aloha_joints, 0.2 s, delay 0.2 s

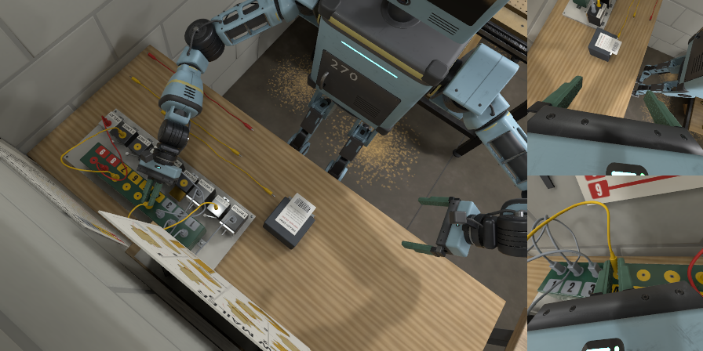R joints 70 40 -66 72 -145 23 34, 722 -281 120, 88 23 -42, 26 -97 1, 11. L joints 71 74 -31 110 -62 94 140, 385 326 338, 10 -58 -81, -99 -16 -1, 110. Torso joints 500. Base. Camera 775 92 1140, -30 -14 -94, -60 79 7
[1.242, 1.283, -0.536, 1.928, -1.084, 1.633, 2.445, 1.00, 1.219, 0.703, -1.154, 1.255, -2.533, 0.395, 0.601, 0.10, 0.500, 0.000, 0.000, 0.000]

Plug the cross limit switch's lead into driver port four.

[1.241, 1.282, -0.537, 1.926, -1.085, 1.633, 2.444, 1.00, 1.233, 0.688, -1.166, 1.222, -2.514, 0.382, 0.583, 0.00, 0.500, 0.000, 0.000, 0.000]
